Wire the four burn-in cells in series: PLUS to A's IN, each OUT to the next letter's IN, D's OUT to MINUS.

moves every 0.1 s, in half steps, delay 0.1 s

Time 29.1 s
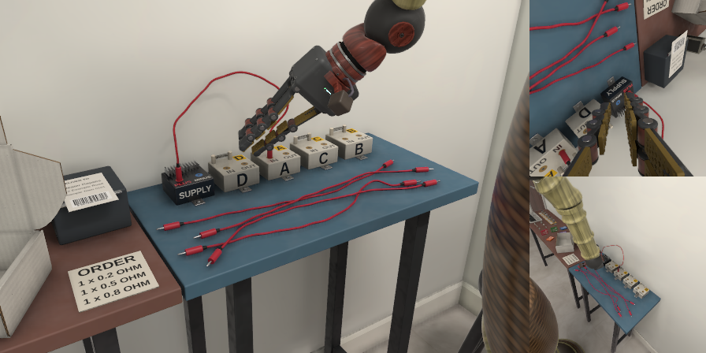C526 R495576433433573511429440464019e562428390

R479502468533436468500
R477504469531434467500
R477506469531432467500
R476508468529430469500
R478510467525430469500
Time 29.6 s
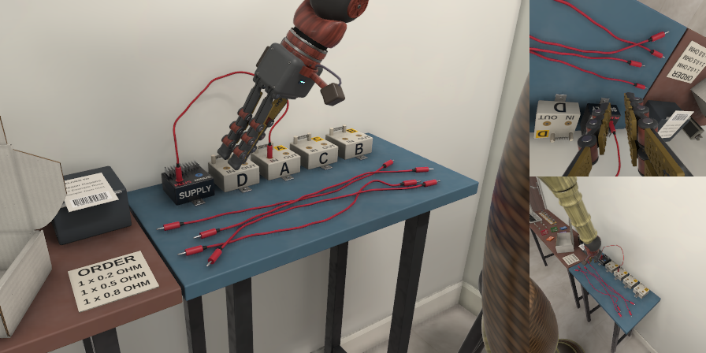C526 R489578426454589501455477414019e550423389

R479514468522430469500
R480518470520430470500
R484522472517436472500
R488522477514444475500
R490524480511448477500
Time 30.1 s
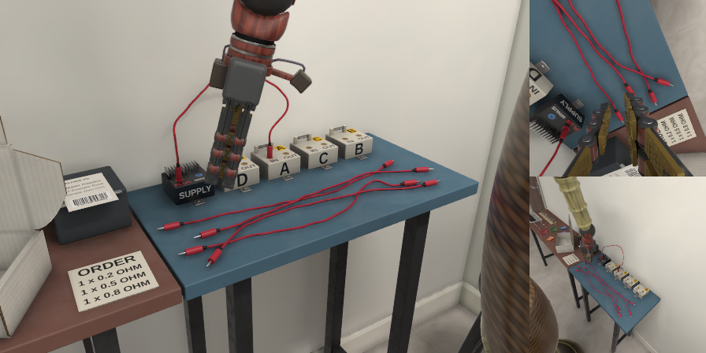C526 R483583418479598497512500401019e528419392

R491530484509450478500
R495534486508452477500
R496536488507460480500
R498532494504474489500
R500526497502490496500
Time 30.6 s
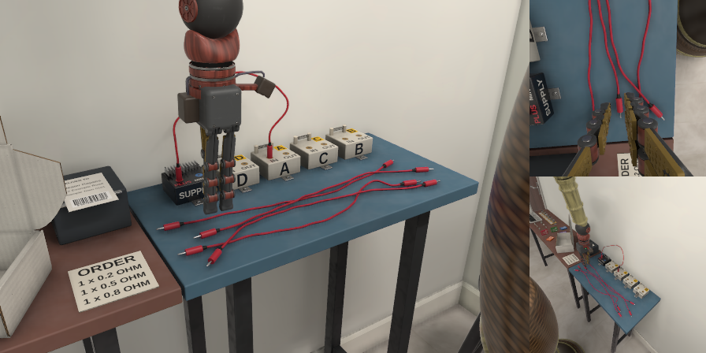C526 R480592414499600499550500414019e515427392

hold
hold
hold
hold
R503498500
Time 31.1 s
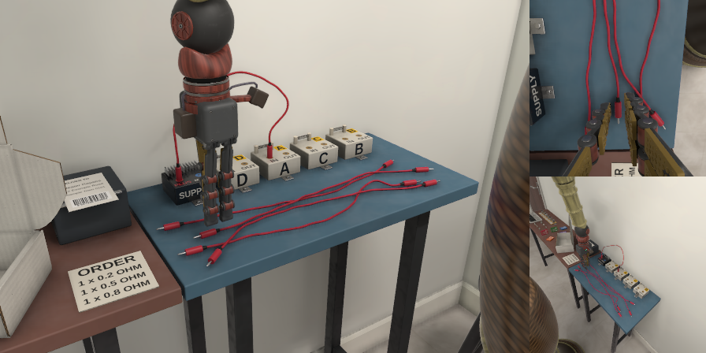C526 R480595414500600500552500415019e514428392

hold
R506496501
hold
hold
hold
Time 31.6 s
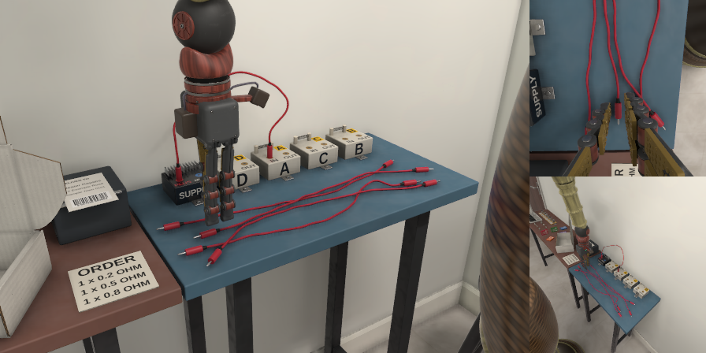C526 R480595415500600500552500415019e514428392

R500506500
R501516502
R501524502500502500500
R502526503
R503522500500502500500
R503514500500502500481
